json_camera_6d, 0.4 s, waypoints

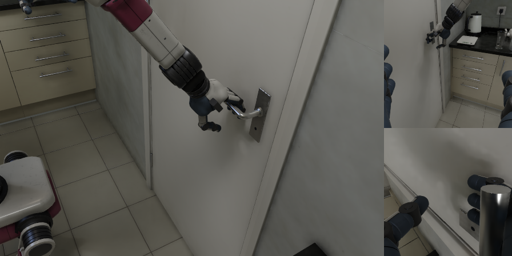R 90 -26 902, 49 46 74, 71 -70 -4, 46, tips 0 -33 145, 23 31 146, 0 31 146, -23 31 146. L -408 -366 967, 79 47 -38, -61 55 -57, 126, tips 0 76 145, 23 -74 147, 0 -74 147, -23 -74 147. Camera 1517, 6 -76 -64
{"right": {"position": [0.090, -0.026, 0.902], "rotation": [-0.500, -0.548, 0.671, 0.714, -0.699, -0.039], "gripper": 0.046, "thumb": [0.000, -0.033, 0.145], "index": [0.023, 0.031, 0.146], "middle": [0.000, 0.031, 0.146], "ring": [-0.023, 0.031, 0.146]}, "left": {"position": [-0.408, -0.366, 0.967], "rotation": [0.062, -0.685, -0.726, -0.605, 0.552, -0.573], "gripper": 0.126, "thumb": [0.000, 0.076, 0.145], "index": [0.023, -0.074, 0.147], "middle": [0.000, -0.074, 0.147], "ring": [-0.023, -0.074, 0.147]}}

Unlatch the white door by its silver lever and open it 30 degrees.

{"right": {"position": [0.097, -0.001, 0.903], "rotation": [-0.491, -0.307, 0.815, 0.627, -0.774, 0.086], "gripper": 0.046, "thumb": [0.000, -0.033, 0.145], "index": [0.023, 0.031, 0.146], "middle": [0.000, 0.030, 0.147], "ring": [-0.023, 0.031, 0.146]}, "left": {"position": [-0.408, -0.366, 0.967], "rotation": [0.061, -0.685, -0.726, -0.605, 0.553, -0.573], "gripper": 0.126, "thumb": [0.000, 0.076, 0.145], "index": [0.023, -0.074, 0.147], "middle": [0.000, -0.074, 0.147], "ring": [-0.023, -0.074, 0.147]}}
